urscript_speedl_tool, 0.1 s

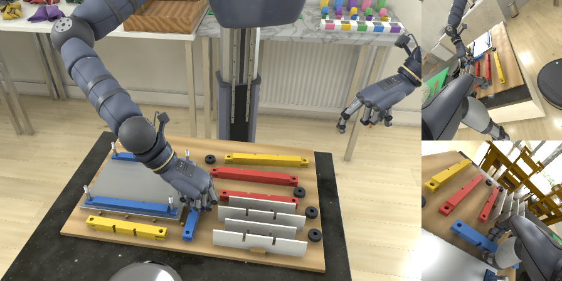R -43 598 522, 0 100 -1, 98 0 -19, 23, tips 15 28 125, 24 66 126, 7 65 126, -10 40 66, -22 39 59. L 365 489 670, 0 100 0, 99 0 12, 96, tips 15 12 123, 24 -105 124, 6 -106 125, -10 -40 67, -21 -39 60. Base. Camera 635, -1 62 78, 100 2 0

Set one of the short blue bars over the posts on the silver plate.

speedl(in_tool([0.000, 0.000, 0.000, 0.00, 0.00, 0.00]), a=5) # right
rq_move(226) # right
set_thumb([0.000, 0.030, 0.000]) # right
set_index([0.000, -0.034, 0.001]) # right
set_middle([0.000, -0.044, 0.001]) # right
set_ring([0.000, 0.000, 0.000]) # right
set_little([0.000, 0.000, 0.000]) # right
speedl(in_tool([0.000, 0.000, 0.000, 0.00, 0.00, 0.00]), a=5) # left
rq_move(0) # left
set_thumb([0.000, 0.000, 0.000]) # left
set_index([0.000, 0.000, 0.000]) # left
set_middle([0.000, 0.000, 0.000]) # left
set_ring([0.000, 0.000, 0.000]) # left
set_little([0.000, 0.000, 0.000]) # left
set_base([0.000, 0.000, 0.00])
